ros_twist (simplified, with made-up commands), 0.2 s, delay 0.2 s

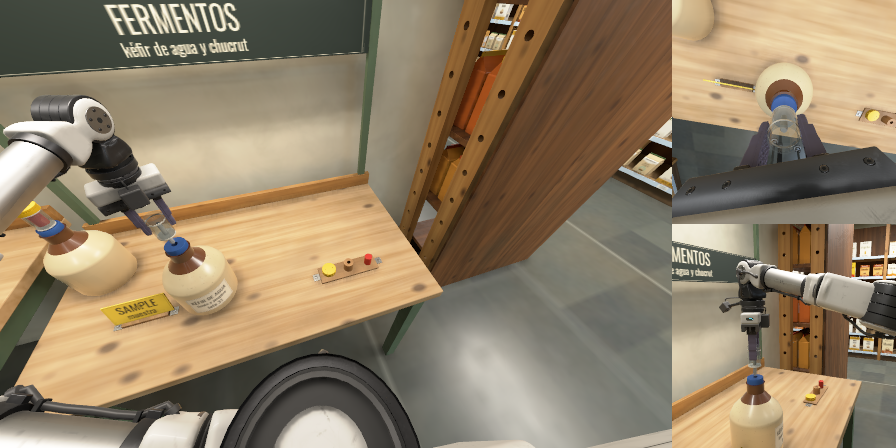R 655 322 306, 0 0 -100, 55 -84 0, 37. Base. Camera 250 -12 668, 69 -10 -72, -15 -99 0

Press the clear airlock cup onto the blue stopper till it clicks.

twist: {linear: {x: 0.000, y: 0.000, z: -0.052}, angular: {x: 0.00, y: 0.00, z: 0.00}}
gripper: {position: 0.027}
cmd_vel: {linear: {x: 0.000, y: 0.000}, angular: {z: 0.00}}
